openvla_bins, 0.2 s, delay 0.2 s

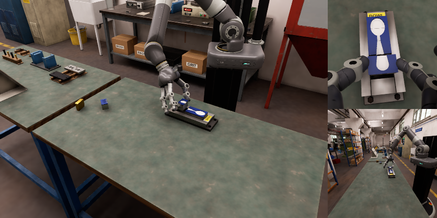R 88 -41 1156, 50 86 6, -66 43 -61, 44, tips 0 -34 176, 30 95 176, 0 33 178, -30 95 176. Camera 708, -2 -83 -56

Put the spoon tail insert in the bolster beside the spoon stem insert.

130 132 130 126 126 127 48 128 128 128 128 128 128 128 128 128 128 128 128
